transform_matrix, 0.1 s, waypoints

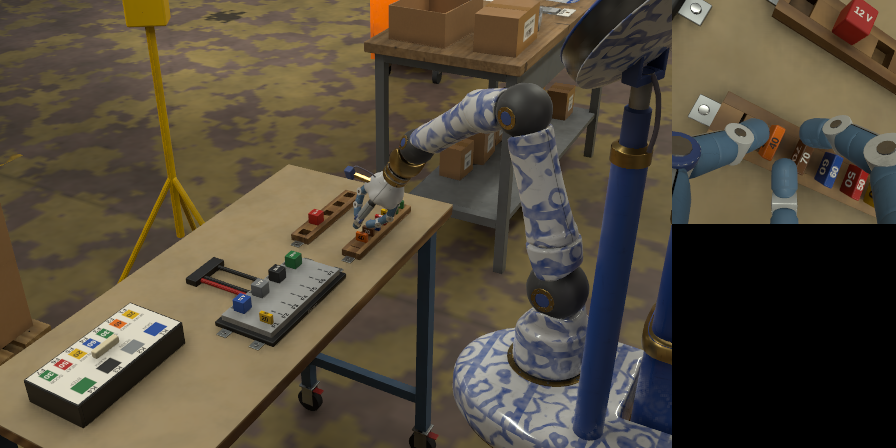R 553 -140 75, 54 0 -84, -1 -100 0, 24, tips 0 -20 146, 17 10 146, -17 10 147. Base. Camera -268 1287 1023, 46 -73 -50, -86 -51 -3
matrix: 0.841 -0.005 0.541 0.553 -0.007 -1.000 0.001 -0.140 0.541 -0.004 -0.841 0.075; gripper: 0.024; thumb: 0.000 -0.020 0.146; index: 0.017 0.010 0.146; middle: -0.017 0.010 0.147
base: 0.000 0.000 0.000

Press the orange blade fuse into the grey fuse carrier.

matrix: 0.841 0.006 0.541 0.552 0.010 -1.000 -0.004 -0.145 0.541 0.009 -0.841 0.064; index: 0.017 0.010 0.147; middle: -0.017 0.010 0.146
base: 0.000 -0.001 0.000
